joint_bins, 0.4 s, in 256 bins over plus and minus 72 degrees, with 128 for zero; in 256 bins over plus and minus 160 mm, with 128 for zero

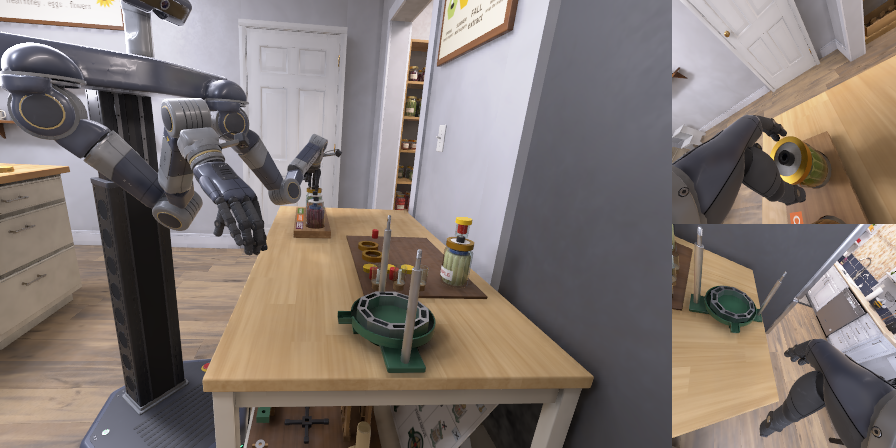R joints -62 47 50 112 -41 -98 -13, 475 -77 209, 0 0 -100, 100 0 0, 96, tips 15 -12 123, 21 106 124, 4 106 125, -13 107 122, -28 104 102. L joints 74 45 22 79 -41 -91 36, 20 728 145, 1 0 -100, 78 -62 1, 83, tips 15 2 125, 24 -96 125, 7 -96 125, -10 -40 66, -21 -39 60. Torso joints 593. Base. Camera 927 -436 406, -53 80 -28, 82 56 5

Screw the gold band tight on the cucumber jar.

128 128 128 128 128 128 128 255 128 128 128 128 128 128 128 128 128 128 128 128 128 128 128 127 141 127 104 107 112 175 220 128 128 128 128 128 128 128 128 128 128 128 128 128 128 128 127 128 128 128
